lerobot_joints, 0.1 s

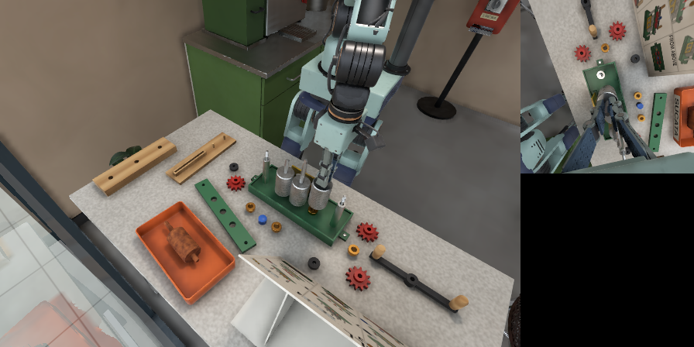R joints -25 22 -2 121 2 37 114, 405 155 175, 0 0 -100, 100 -5 0, 11. Torso joints 437. Base. Camera 857 280 671, -55 -38 -75, -60 80 2
{"j1.pos": -24.6, "j2.pos": 21.7, "j3.pos": -2.5, "j4.pos": 121.2, "j5.pos": 1.6, "j6.pos": 36.7, "j7.pos": 113.7, "grip.pos": 8, "t1.pos": 437.2, "forward.pos": 0.0, "left.pos": 0.0, "turn_left.pos": 0.0}

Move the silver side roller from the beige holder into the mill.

{"j1.pos": -24.6, "j2.pos": 21.7, "j3.pos": -2.6, "j4.pos": 121.5, "j5.pos": 1.8, "j6.pos": 36.3, "j7.pos": 113.9, "grip.pos": 0, "t1.pos": 437.7, "forward.pos": 0.0, "left.pos": 0.0, "turn_left.pos": 0.0}
